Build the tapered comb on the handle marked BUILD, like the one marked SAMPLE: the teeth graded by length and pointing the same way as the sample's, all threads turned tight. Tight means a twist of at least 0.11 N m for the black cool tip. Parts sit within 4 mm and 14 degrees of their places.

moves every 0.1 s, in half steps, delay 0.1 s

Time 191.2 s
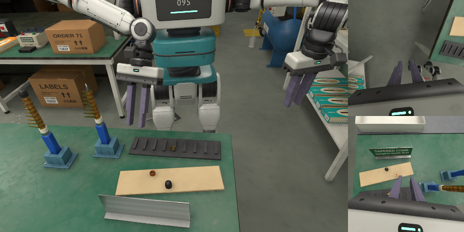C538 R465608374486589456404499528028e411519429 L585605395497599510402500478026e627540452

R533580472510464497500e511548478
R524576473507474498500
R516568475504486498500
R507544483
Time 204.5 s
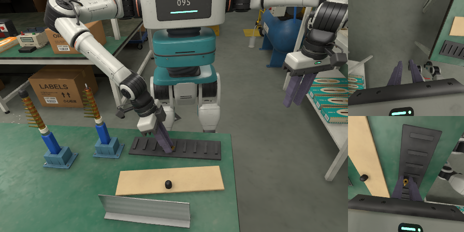C538 R485643388533594496513500599018e412536425 L585605395497599510402500478026e627540452

R498464499500498500500
R494442498500490503500
R490432500501478506500
R490438500501470506500
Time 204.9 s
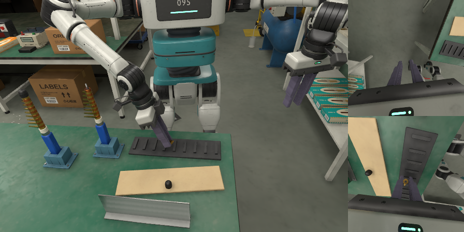C538 R484632388531595498504500600018e409530427 L585605395497599510402500478026e627540452

R490454497500466507500
R490466497500464510500
R491470499499464509500
R491470499500464507500
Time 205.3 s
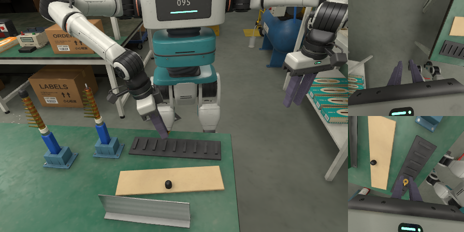C538 R482623387525597505477500597018e411528427 L585605395497599510402500478026e627540452

R490472497499464509500
R490472497497464508500
R488474499497464508500
R490474497495466506500
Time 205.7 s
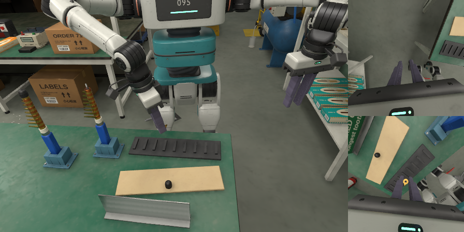C538 R479617387517598510451500587018e413526426 L585605395497599510402500478026e627540452

R490472497495466506500
R488472499495464506500
R488474499494464508500
R488474499492464507500
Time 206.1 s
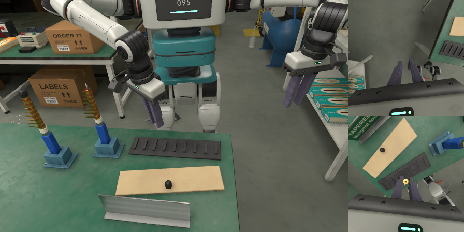C538 R477611386509599509430500571018e415523426 L585605395497599510402500478026e627540452

R487474501494464505500
R486474499494464505500
R486474499494464505500
R486474499495466504500e496480509
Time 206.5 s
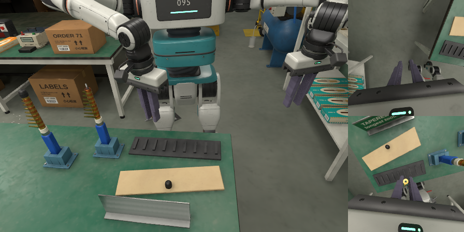C538 R474605386503600506413500549018e414520427 L585605395497599510402500478026e627540452

R486476499493466502500
R486476499492464504500
R484474501492464504500
R486474502492464501500
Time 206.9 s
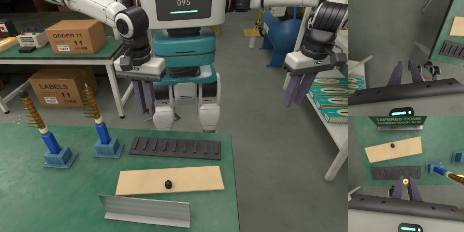C538 R471599386500600500403500523018e411517430 L585605395497599510402500478026e627540452

R484476501493464500500
R484478501493466500500
R484476501492466501500
R483476503492464501500
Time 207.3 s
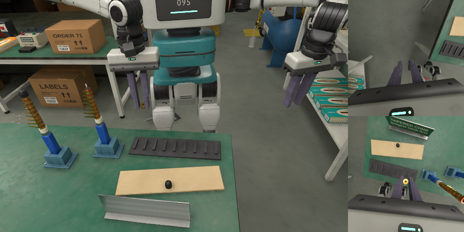C538 R467594387500600494400500496018e406515434 L585605395497599510402500478026e627540452

R483478503493464500500
R483478503494464498500
R482478501492464497500
R482478501492464497500
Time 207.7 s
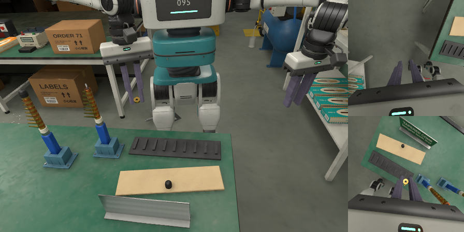C538 R463589387504599488405500468018e399516438 L585605395497599510402500478026e627540452

R482478504492464497500
R480480503492466497500
R480480503494466495500e471504526
R480480503495464496500
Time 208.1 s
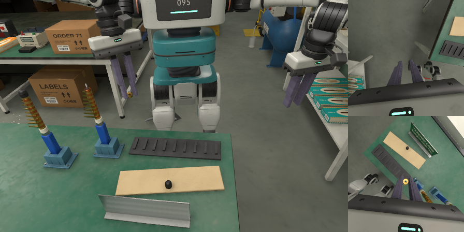C538 R459584388511598484417500444018e392517444 L585605395497599510402500478026e627541452

R480480503495464496500
R478482503495464494500
R478482503495464494500
R478482503495464494500
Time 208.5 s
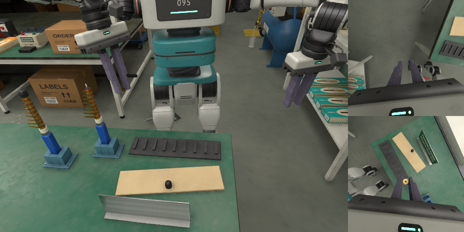C538 R454580389519597484436500423018e385520449 L585605395497599510402500478026e627541452

R478482503495464494500
R476484505496464495500
R475484504498464493500
R475484504498464493500
